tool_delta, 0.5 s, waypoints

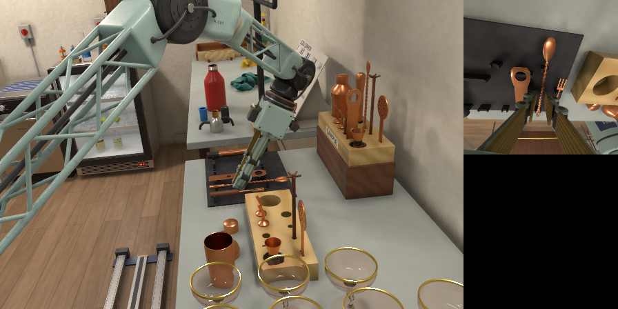R -21 575 1043, -49 86 -15, 9 -12 -99, 22. Camera 613, -4 43 90, 100 8 0

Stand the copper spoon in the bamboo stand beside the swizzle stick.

R500500500500500500478
